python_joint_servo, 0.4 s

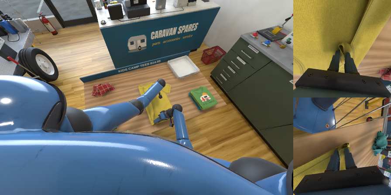R joints -14 -2 86 40 -99 -19, 321 -10 26, -38 56 -74, -42 61 67, 20. L joints -21 31 47 -20 -84 56, 578 104 25, 5 35 -94, -54 80 27, 20. Torso joints 761. Base. Head 15 62. Camera 93 16 867, 45 12 -88, 26 -97 0
right.servo_j([-0.248, -0.041, 1.510, 0.691, -1.722, -0.330])
right.gripper.move(0.020)
left.servo_j([-0.371, 0.546, 0.823, -0.353, -1.466, 0.985])
left.gripper.move(0.020)
torso.move(0.761)
base.move(0.000, 0.000, 0.000)
head.move(0.260, 1.083)

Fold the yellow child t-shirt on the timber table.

right.servo_j([-0.210, -0.033, 1.532, 0.686, -1.769, -0.341])
left.servo_j([-0.386, 0.564, 0.839, -0.351, -1.503, 0.987])
